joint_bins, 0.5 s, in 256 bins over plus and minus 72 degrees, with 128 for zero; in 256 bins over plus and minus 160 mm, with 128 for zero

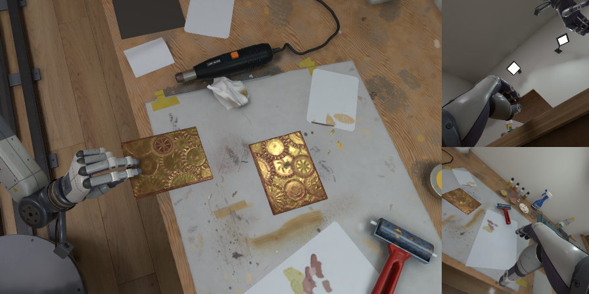R joints 68 44 -44 108 53 -98 44, 586 -227 218, 0 0 -100, 100 0 0, 96, tips 15 -12 123, 21 106 124, 4 106 125, -13 107 122, -28 104 102. L joints 24 37 -82 99 -100 -88 119, 493 130 36, 100 1 0, 0 0 -100, 0, tips 15 -40 124, 23 -53 125, 5 -53 125, -10 -42 57, -21 -41 52. Torso joints 586. Camera 547 -96 694, 16 31 -94, 95 -31 6

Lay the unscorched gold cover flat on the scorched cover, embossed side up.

128 128 128 128 128 128 128 255 128 128 128 128 128 128 128 128 128 128 128 128 128 128 128 135 126 135 135 146 144 118 1 128 128 128 128 128 128 128 128 128 128 128 128 128 127 127 128
